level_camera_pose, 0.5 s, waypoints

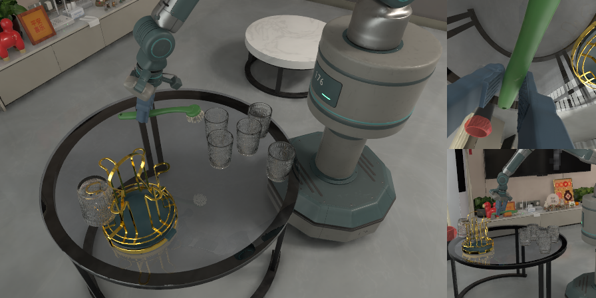R -216 604 724, -26 96 5, -12 2 -99, 23. Camera 789, 1 71 70, 100 -1 0
R446651431474596505488502401023

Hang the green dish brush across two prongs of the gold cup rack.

R441645412482597515452504412000
